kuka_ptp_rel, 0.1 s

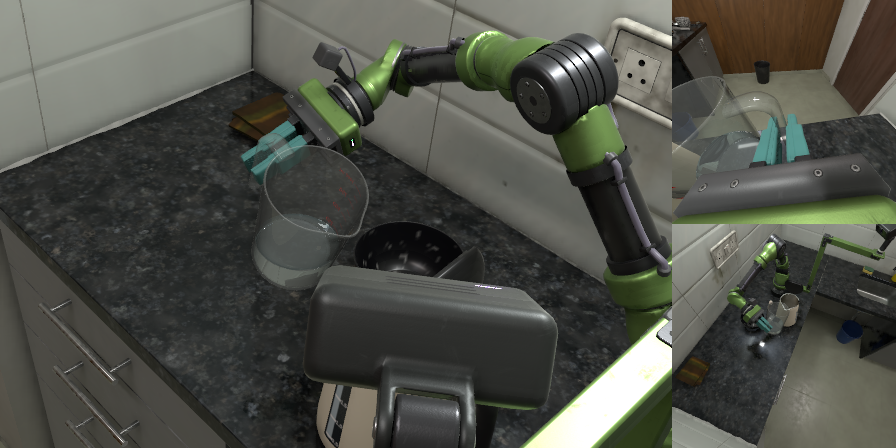R joints -9 35 -26 90 50 103 13, 507 117 235, 21 89 -40, 97 -13 22, 13. Camera -109 654 830, 51 -57 -64, -70 -71 7

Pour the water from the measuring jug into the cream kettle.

GRIP(0.0)
